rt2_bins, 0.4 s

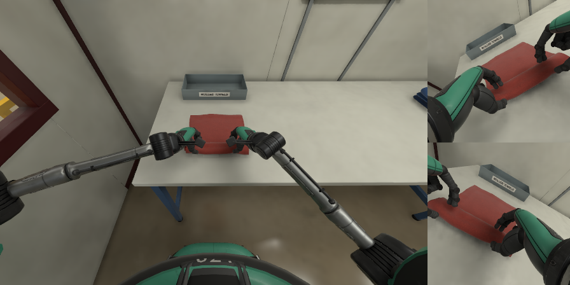R 502 -84 854, 15 25 -96, 98 6 18, 33, tips 15 23 124, 24 70 125, 6 71 125, -10 40 66, -21 39 59. L 498 68 854, 15 -26 -95, -98 8 -18, 33, tips 15 -23 124, 24 -70 125, 6 -71 125, -10 -40 66, -21 -39 59. Base. Head 0 46. Camera 114 0 1341, 64 0 -77, 0 -100 0

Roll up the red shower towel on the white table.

0 122 128 126 126 104 130 169 128 128 128 128 128 128 128 128 128 128 128 128 128 128 128 121 128 126 130 103 126 168 128 128 128 128 128 128 128 128 128 128 128 128 128 128 128 128 128 128 128 128
